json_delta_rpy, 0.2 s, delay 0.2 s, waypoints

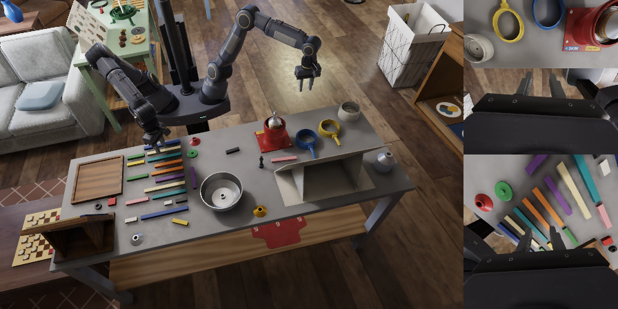R 459 -157 153, 0 0 -100, 83 -56 0, 36. L 334 585 233, 0 0 -100, -8 -100 0, 36. Base. Camera 1373 91 1151, -62 5 -78, 19 98 -8

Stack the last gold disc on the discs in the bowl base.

{"right": {"position": {"x": 0.0, "y": 0.2, "z": 0.3}, "rotation": {"roll": 0.1, "pitch": -0.1, "yaw": 0.0}}, "left": {"position": {"x": -0.1, "y": 0.2, "z": -0.1}}, "base": {"forward": -3.6, "left": 4.7, "turn_left": -1.3}}
